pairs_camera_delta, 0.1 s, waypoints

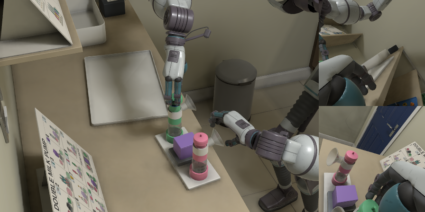R 55 -36 1626, 1 78 62, -26 60 -75, 36, tips 21 29 153, 35 85 155, 9 85 155. L 225 94 1727, -35 35 87, 53 84 -12, 62, tips 22 -16 153, 34 -99 155, 9 -99 155. Base. Camera 1213, -1 -77 -64

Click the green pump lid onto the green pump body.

R: position x=-1 y=+1 z=+0 rotation rx=+0.0 ry=+0.0 rz=+0.2 grip=-16 thumb thumb_x=+3 thumb_y=+27 thumb_z=-8 index index_x=-2 index_y=-14 index_z=-4 middle middle_x=-1 middle_y=-16 middle_z=-6 | L: position x=+0 y=+0 z=+0 grip=+1 thumb thumb_x=+0 thumb_y=+1 thumb_z=+0 index index_x=+0 index_y=+0 index_z=+0 middle middle_x=+0 middle_y=+0 middle_z=+0 | base forward=+0 left=+0 turn_left=+0.0
